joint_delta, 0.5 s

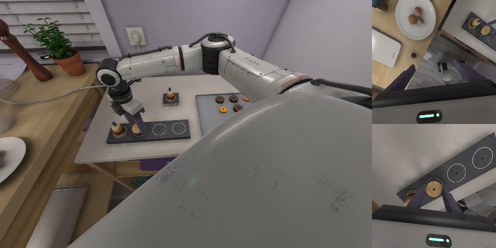R joints 84 25 -93 81 85 -83 134, 517 -115 53, 0 0 -100, -98 -22 0, 53. L joints 132 47 -110 99 119 -97 49, 428 241 317, 0 0 -100, 0 -100 0, 128. Torso joints 337. Base. Head -42 53. Camera 125 -50 517, 45 -40 -80, -67 -74 0

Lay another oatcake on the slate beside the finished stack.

R484497496490488514495499 B500500500 E501500
